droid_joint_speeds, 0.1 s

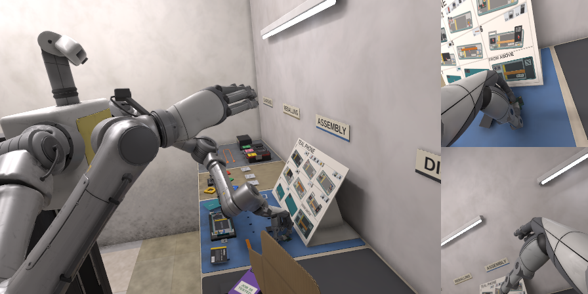R joints 14 60 19 130 -103 40 -113, 508 -223 552, 36 90 -24, 88 -25 41, 104, tips 9 -10 133, 25 112 135, 7 113 135, -11 113 131. L joints 53 26 -86 86 18 -78 127, 670 55 5, 12 -16 -98, -82 -57 0, 6, tips 17 -35 123, 18 -67 124, 7 -47 80, -11 -44 71. Torso joints 832. Base. Camera 512 -777 628, -3 96 -28, 99 0 -13

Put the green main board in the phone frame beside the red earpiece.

[0.00, 0.00, 0.00, 0.00, 0.00, 0.00, 0.00, 0.00, 0.000, 0.000, 0.000, 0.000, 0.000, 0.000, 0.000, 0.000, 0.000, 0.000, 0.000, 0.000, 0.00, 0.00, 0.00, 0.00, 0.00, 0.00, 0.00, 0.96, -0.001, -0.022, 0.000, 0.001, 0.021, 0.000, 0.000, 0.000, 0.000, 0.000, 0.000, 0.000, 0.000, 0.000, 0.000, 0.00]
